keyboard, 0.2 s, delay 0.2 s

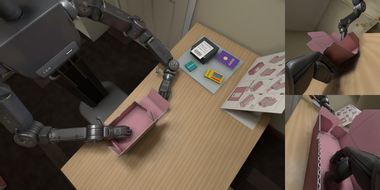R -177 874 120, 2 100 1, 99 -2 15, 31, tips 13 20 103, 18 61 105, 3 65 105, -10 64 102, -23 66 92. L 33 871 305, -20 78 -60, 26 63 73, 1, tips 13 -32 104, 18 -45 105, 3 -46 105, -11 -48 102, -23 -49 92. Base. Camera 1669, -8 93 35, 100 8 0

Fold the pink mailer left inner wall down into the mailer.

R> z26 thumb 0 -2 0 middle 0 -1 0 L> a6 r16 s5 k4 e2 j1 z40 thumb 0 10 0 index 0 -11 0 middle 0 -13 -1 ring 0 -10 0 little 0 -10 0
